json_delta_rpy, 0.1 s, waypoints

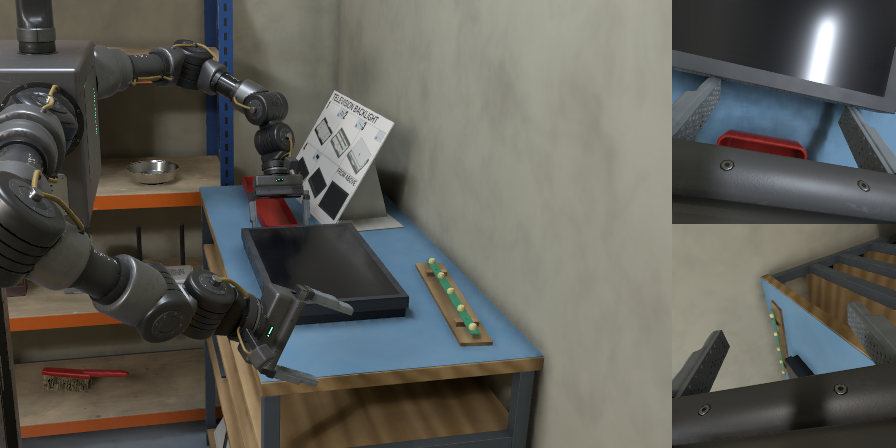R 486 -459 932, 88 18 -44, -43 -9 -90, 110. L 518 276 855, 2 -49 -87, -100 -5 1, 110. Camera 261 -1584 1519, 19 93 -33, 98 -19 3

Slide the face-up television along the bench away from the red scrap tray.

{"right": {"position": {"x": 0.7, "y": -0.7, "z": -1.1}, "rotation": {"roll": 0.1, "pitch": 0.0, "yaw": 0.1}}, "left": {"position": {"x": 3.0, "y": -48.1, "z": 0.9}, "rotation": {"roll": -1.0, "pitch": -0.7, "yaw": 0.0}}}
